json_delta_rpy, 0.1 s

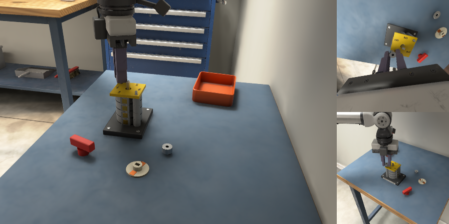R 673 -239 102, 0 0 -100, 6 -100 0, 17. Camera 627 -784 322, 23 84 -49, 97 -25 3

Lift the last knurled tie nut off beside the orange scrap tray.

{"arm": {"rotation": {"roll": 0.0, "pitch": -0.1, "yaw": 10.9}, "grip": 0.00}}
